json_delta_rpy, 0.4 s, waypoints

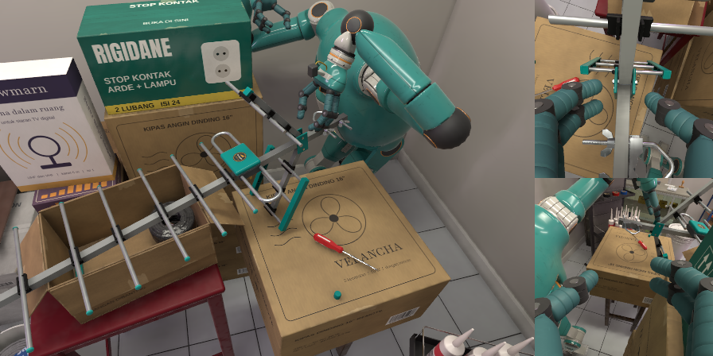R 319 -5 390, -20 92 -34, 95 27 17, 52, tips 0 -35 145, 12 34 146, -12 34 146. L 341 387 322, 47 20 -86, 32 -95 -5, 42, tips 0 30 145, 12 -29 147, -12 -29 147. Camera 611 1052 865, -16 -66 -73, -97 24 0

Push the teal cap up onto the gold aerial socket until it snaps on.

{"right": {"position": {"x": 0.1, "y": 93.5, "z": 29.7}, "rotation": {"roll": -5.7, "pitch": 5.2, "yaw": -12.1}, "thumb": {"thumb_x": 0.0, "thumb_y": -1.3, "thumb_z": 0.5}, "index": {"index_x": 0.0, "index_y": 0.4, "index_z": 0.5}, "middle": {"middle_x": 0.0, "middle_y": 0.4, "middle_z": 0.5}}, "left": {"position": {"x": 0.7, "y": 33.2, "z": 13.1}, "rotation": {"roll": -9.5, "pitch": -9.2, "yaw": -5.1}, "thumb": {"thumb_x": 0.0, "thumb_y": 0.1, "thumb_z": 0.0}, "index": {"index_x": 0.0, "index_y": -0.1, "index_z": -0.1}, "middle": {"middle_x": 0.0, "middle_y": -0.5, "middle_z": -0.1}}}
